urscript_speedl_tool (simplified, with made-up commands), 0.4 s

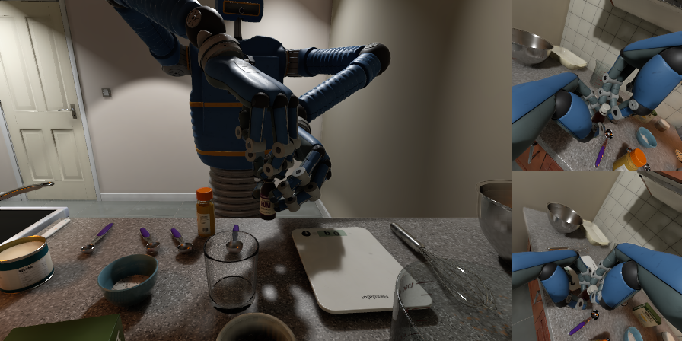R 24 142 478, 5 100 -7, 66 -9 -74, 9, tips 25 54 198, 42 95 200, 11 81 197, -18 69 90. L 36 202 489, -59 55 -59, -70 -1 71, 26, tips 27 -47 198, 42 -98 200, 11 -99 199, -18 -68 91. Camera 1214, 0 30 95, 100 -1 0

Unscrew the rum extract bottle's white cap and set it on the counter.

right: speedl(in_tool([0.000, 0.005, -0.001, 0.00, 0.06, -0.74]), a=5)
right: rq_move(255)
right: set_thumb([0.000, 0.000, 0.000])
right: set_index([0.000, 0.000, 0.000])
right: set_middle([0.000, 0.000, 0.000])
right: set_ring([0.000, 0.000, 0.000])
left: speedl(in_tool([0.002, -0.004, 0.001, -0.17, 0.01, 0.13]), a=5)
left: rq_move(236)
left: set_thumb([0.000, 0.000, 0.000])
left: set_index([0.000, 0.000, 0.000])
left: set_middle([-0.002, 0.003, -0.003])
left: set_ring([0.000, 0.000, 0.000])
